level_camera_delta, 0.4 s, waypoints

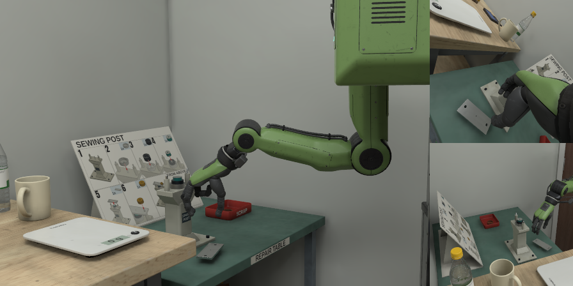R -30 367 1362, 1 99 16, -98 -3 20, 52, tips 15 14 125, 23 81 126, 6 82 126, -10 41 65. Base. Camera 1265, 0 14 99, 100 2 0

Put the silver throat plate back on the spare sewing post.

R511568490488512503505t500496500i500502500r500499501 B500500500
